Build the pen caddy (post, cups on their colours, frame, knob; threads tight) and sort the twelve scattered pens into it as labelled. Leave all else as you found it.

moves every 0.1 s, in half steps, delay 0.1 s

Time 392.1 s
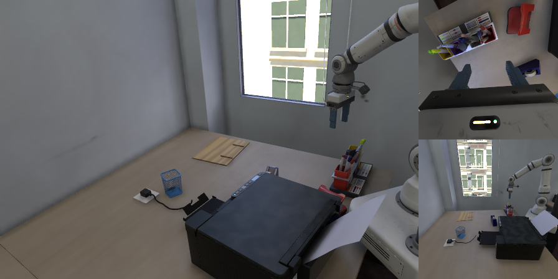C527 R610633521500600500421500438070e645527448

done
